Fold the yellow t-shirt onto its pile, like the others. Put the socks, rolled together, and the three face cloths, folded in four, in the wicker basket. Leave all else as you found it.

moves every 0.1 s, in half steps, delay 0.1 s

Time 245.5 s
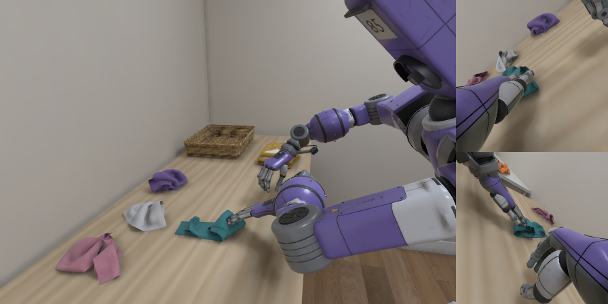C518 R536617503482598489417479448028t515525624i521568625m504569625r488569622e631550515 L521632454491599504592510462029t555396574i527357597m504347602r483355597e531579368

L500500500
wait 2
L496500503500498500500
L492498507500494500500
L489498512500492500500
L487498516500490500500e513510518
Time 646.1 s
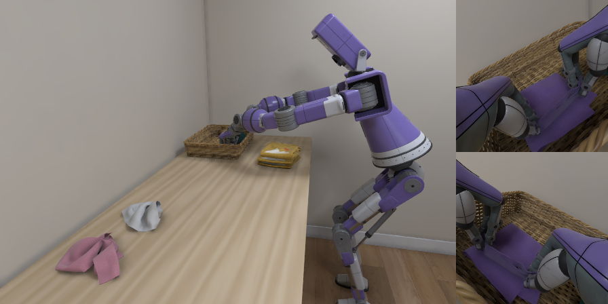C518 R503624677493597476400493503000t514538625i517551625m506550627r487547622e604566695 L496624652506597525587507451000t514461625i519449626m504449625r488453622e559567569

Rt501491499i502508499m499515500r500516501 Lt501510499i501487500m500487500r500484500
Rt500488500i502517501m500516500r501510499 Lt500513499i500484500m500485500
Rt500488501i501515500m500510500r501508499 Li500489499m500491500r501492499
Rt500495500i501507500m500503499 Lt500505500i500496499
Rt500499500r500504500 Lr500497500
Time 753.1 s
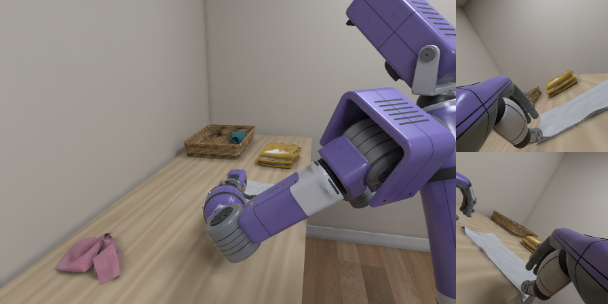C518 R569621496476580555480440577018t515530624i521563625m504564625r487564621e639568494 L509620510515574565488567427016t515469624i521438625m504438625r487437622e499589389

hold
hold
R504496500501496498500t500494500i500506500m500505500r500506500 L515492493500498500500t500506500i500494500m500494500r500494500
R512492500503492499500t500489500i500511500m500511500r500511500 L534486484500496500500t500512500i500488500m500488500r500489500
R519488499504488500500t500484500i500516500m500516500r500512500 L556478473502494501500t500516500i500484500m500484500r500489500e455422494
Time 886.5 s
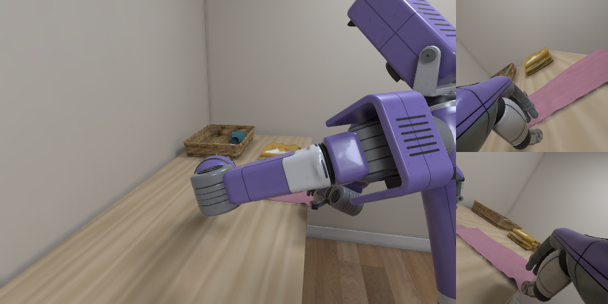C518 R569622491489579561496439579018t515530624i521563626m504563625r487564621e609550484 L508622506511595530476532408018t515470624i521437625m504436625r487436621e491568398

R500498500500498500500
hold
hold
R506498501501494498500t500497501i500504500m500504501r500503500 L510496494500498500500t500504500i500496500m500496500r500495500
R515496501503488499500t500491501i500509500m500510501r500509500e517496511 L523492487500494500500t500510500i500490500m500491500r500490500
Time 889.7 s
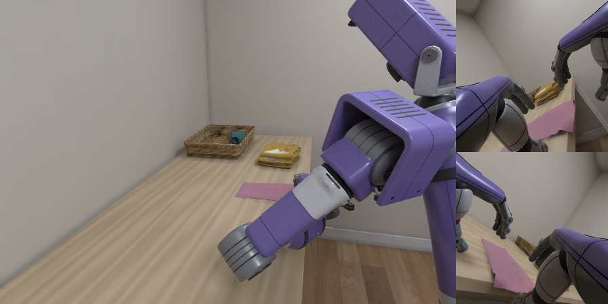C518 R587615494455574549449433554058t515510625i521583626m504583626r487583622e663550499 L561615483497575567504567426058t515490624i521417625m504417625r487416622e506597383

B501487514
B501484517
R500500500 B502481518
B502479520
B503476523
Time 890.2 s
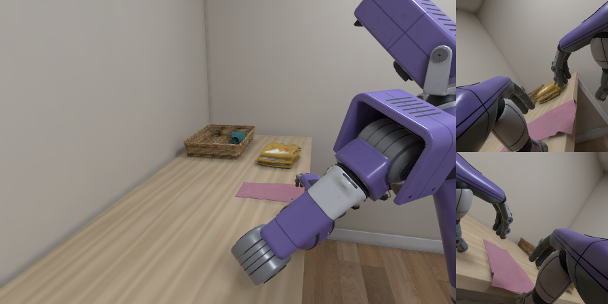C518 R588615496452574547446433552058t515510625i521583626m504583626r487583622e664550504 L563615483493575566508567426058t515490624i521417625m504417625r487416622e513597380

B503474526
B503472528
B503471530
B503469531
B503467533
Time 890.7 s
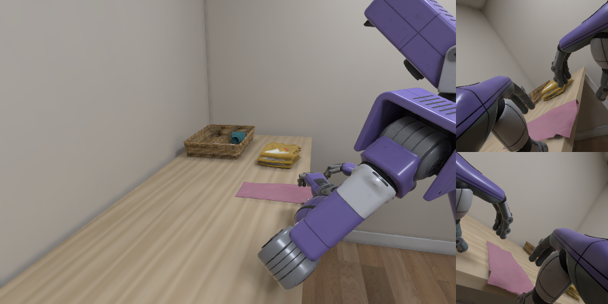C518 R590615500448574542442433546058t515510625i521583626m504583626r487583622e664550515 L566615485487575565515567427058t515490624i521417625m504417625r487416622e526597377

B504464535
B504463537
B504462538
B504462538
B504461539
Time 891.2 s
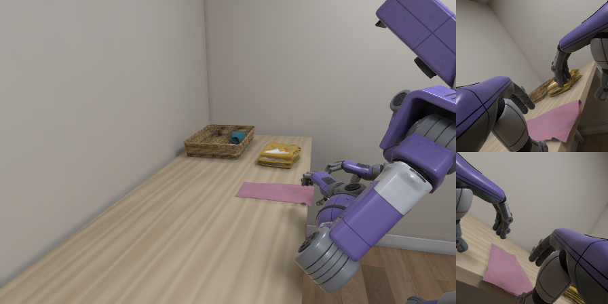C518 R592615505443574534436433538058t515510625i521583626m504583626r487583622e663550530 L570615487478575563525567430058t515490624i521417625m504417625r487416622e544597375

B505459541
B505459541
B505458542
B505458542
B505458541
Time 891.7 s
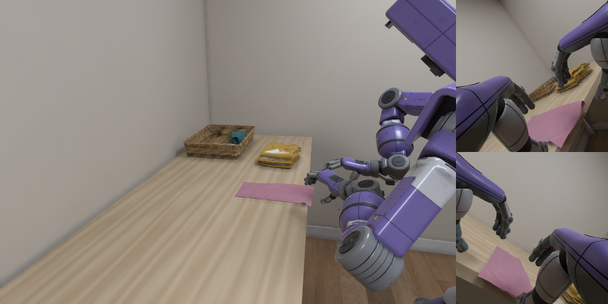C518 R593615511438574525431433528058t515510625i521583626m504583626r487583622e660550546 L574615490469575559535567434058t515490624i521417625m504417625r487416622e564597376

B504458541
B504459541
B505460541
B505461539
B504461538
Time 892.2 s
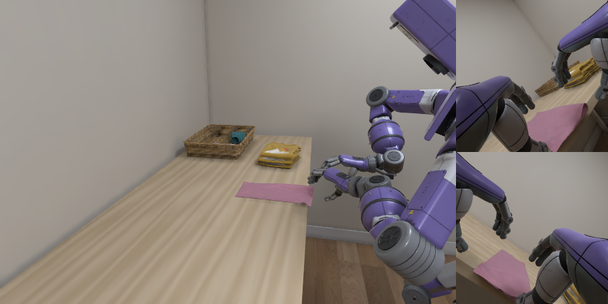C518 R593615517435574516428433518058t515510625i521583626m504583626r487583622e654550562 L577615494461575554544567440058t515490624i521417625m504417625r487416622e585597379

B504462538
B504464536
B504465535
B503467533
B503468531
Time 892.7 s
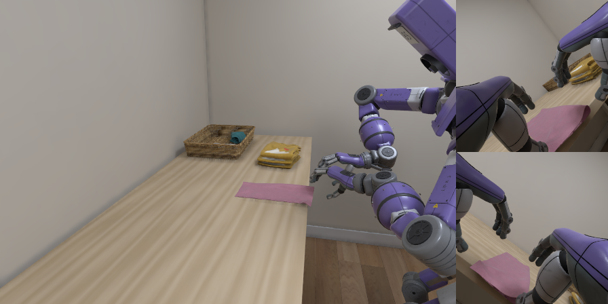C518 R592615522434574507426433508058t515510625i521583626m504583626r487583622e647550575 L580615497454575548552567446058t515490624i521417625m504417625r487416622e603597385

B503471529
B503473528
B503475526
B502476523
B502479520
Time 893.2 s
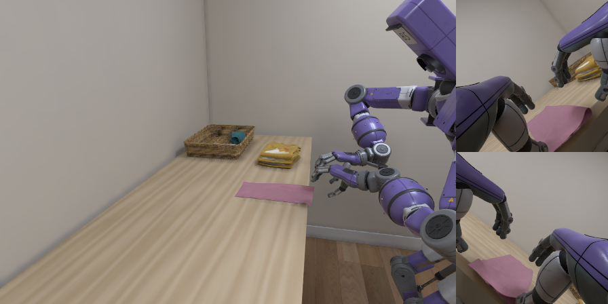C518 R591615526433574500426433500058t515510625i521583626m504583626r487583622e640550585 L581615500449575543557567452058t515490624i521417625m504417625r487416622e616597391

B501482518
B501485516
B501487513
B501490510
B501492507
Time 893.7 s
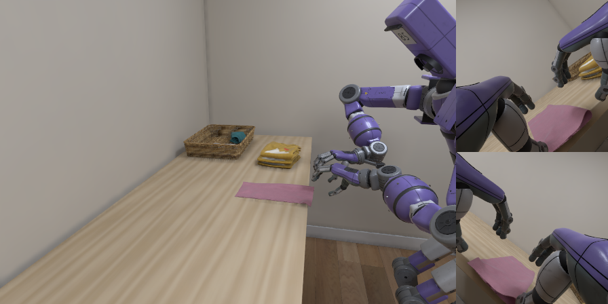C518 R591615529433574497426433496058t515510625i521583626m504583626r487583622e636550590 L582615502447575540560567455058t515490624i521417625m504417625r487416622e624597395

B501495504
hold
hold
hold
R499508497499500502500 L500508500502500501500
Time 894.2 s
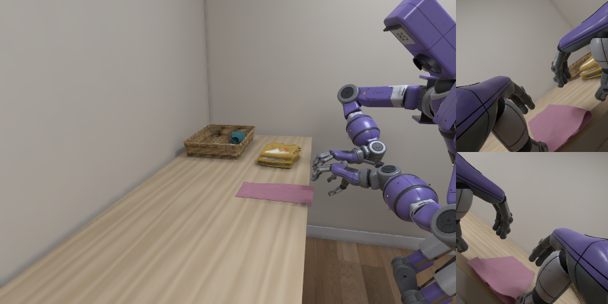C518 R590615529433574496426433495058t515510625i521583626m504583626r487583622e634550592 L582615503446575539560567456058t515490624i521417625m504417625r487416622e626597397

R497518496e505526503 L497518501503500504500
R493530496500498504500e511544504 L494530503503498504500
R490536497501498507500e516554504 L493536505504498505500
R489540496500498509500e518556505 L490540506506500506500
R486538497498500508500e520556502 L487540507503500506500
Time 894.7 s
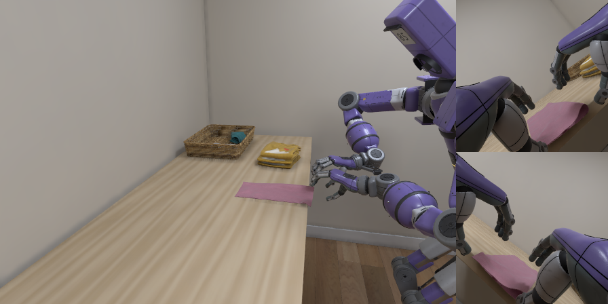C518 R588621528430572495429430495058t515510625i521583626m504583626r487584622e636558592 L581621503444572541558570458058t515490624i521417625m504417625r487416622e628599397

R485538499499500506500e520550502 L485538506503500506500
R481538501499500506500e521548500 L485538507504500505500
R477532504499498506500e520538502 L477534508504500505500
R472524505e520532502 L471524511
R466514509501500503500e518522505 L465512513501500503500
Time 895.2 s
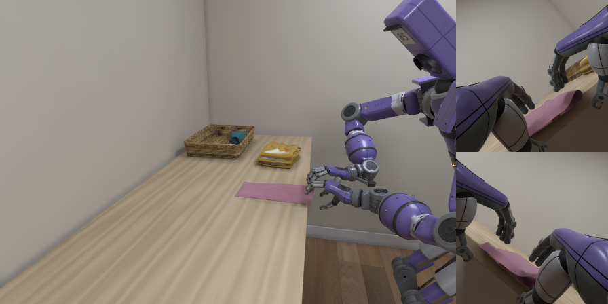C518 R583630528426567494433426495058t515510625i521583626m504583626r487584622e641571592 L576631505440567544555574461058t515490624i521417625m504417625r487416622e631604401

R463506509e516516504 L463504514
R468502508e511510504 L469502510
R477500505e508506502 L477500508
L489500503
hold
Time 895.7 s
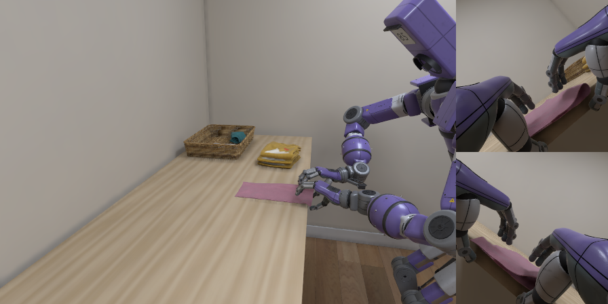C518 R575632530426567495433426495058t515510625i521583626m504583626r487584622e645575593 L569632508440567544554574461058t515490624i521417625m504417625r487416622e628605405

R500500500
L500500500
Rt500504500i500498500m500497500r500497500 Lt500496500i500503500m500503500r501503500
Rt500507500i500495500m500495500r500495500 L501500498t500494500i500505500m500505500r501505500
R503498499m500495500r500495500e511508506 L504500497i500505500m500505500r500505500
R504498500t500504500i500495500m500494500r500495500e517512507 L504500497t500495500i500505500m500505500r500505500
R506500501t500504500i500495500m500494500r500495500e517512507 L505498498i500505500m500505500r500505500
